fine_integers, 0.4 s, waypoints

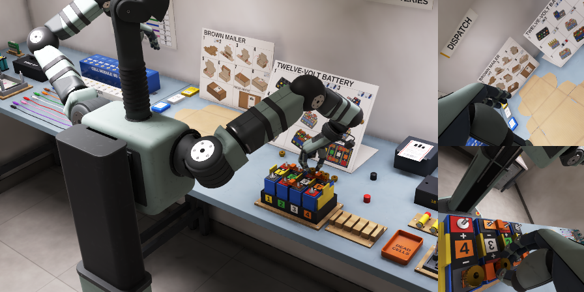R 494 -247 127, -1 0 -100, -58 82 0, 13, tips 11 27 104, 21 50 105, 6 54 105, -8 34 52. L 434 359 401, 0 0 -100, -100 0 0, 81, tips 13 10 103, 18 -89 104, 3 -89 105, -11 -90 102. Base. Camera -822 -1018 1087, 66 57 -50, 63 -78 -6
49411,-24665,12653,9480,-29897,-41,1256,1078,2687,10388,2127,5025,10485,563,5381,10492,-820,3408,5216,43418,35908,40071,22198,-22200,-7,8060,1262,1030,10331,1773,-8901,10426,338,-8950,10526,-1054,-9013,10209,0,0,0

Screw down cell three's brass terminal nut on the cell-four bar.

49316,-24626,12714,-4629,-31078,-63,0,1579,3934,10040,1812,4340,10292,457,4629,10197,-819,3409,4888,43404,35916,40072,22196,-22196,1,8060,1262,1030,10331,1773,-8901,10426,338,-8950,10526,-1054,-9013,10209,-4,-4,2
